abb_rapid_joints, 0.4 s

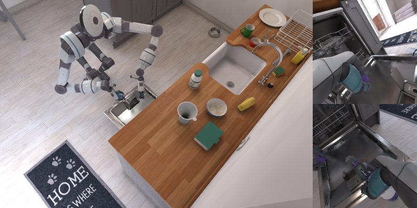R joints 39 31 -35 126 13 -68 112, 561 -17 129, 11 77 -63, 63 -54 -56, 11, tips 21 42 151, 30 80 153, 6 67 152. L joints 129 48 -126 115 -13 -34 101, 737 87 194, 26 -18 -95, -77 55 -31, 22, tips 23 -35 154, 30 -77 155, 5 -77 154. Torso joints 81. Base. Camera 1587 -725 2147, -30 38 -87, 72 69 5
T_ROB_R: MoveAbsJ [39.1,31.0,-35.5,126.2,12.5,-68.1,111.8], vmax, fine, tool0;
T_ROB_R: g_MoveTo 11.3;
T_ROB_R: Set_thumb [21.1,41.5,151.1];
T_ROB_R: Set_index [30.1,79.7,152.8];
T_ROB_R: Set_middle [5.9,66.8,152.1];
T_ROB_L: MoveAbsJ [128.6,48.1,-125.9,115.4,-13.1,-34.5,100.9], vmax, fine, tool0;
T_ROB_L: g_MoveTo 21.6;
T_ROB_L: Set_thumb [23.5,-35.0,153.7];
T_ROB_L: Set_index [30.2,-77.2,154.5];
T_ROB_L: Set_middle [5.1,-76.7,154.2];
Set_torso [81.2];
Set_base [0.0,0.0,0.0];

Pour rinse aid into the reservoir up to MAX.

T_ROB_R: MoveAbsJ [36.7,32.5,-31.3,125.3,-2.0,-52.3,112.1], vmax, fine, tool0;
T_ROB_R: g_MoveTo 0.0;
T_ROB_R: Set_thumb [24.1,61.0,145.8];
T_ROB_R: Set_index [29.6,68.9,150.6];
T_ROB_R: Set_middle [5.6,62.6,150.7];
T_ROB_L: MoveAbsJ [127.5,46.7,-125.5,114.6,-13.3,-35.3,101.3], vmax, fine, tool0;
T_ROB_L: g_MoveTo 6.0;
T_ROB_L: Set_thumb [23.9,-48.7,149.8];
T_ROB_L: Set_index [29.4,-67.4,151.5];
T_ROB_L: Set_middle [6.1,-72.8,152.2];
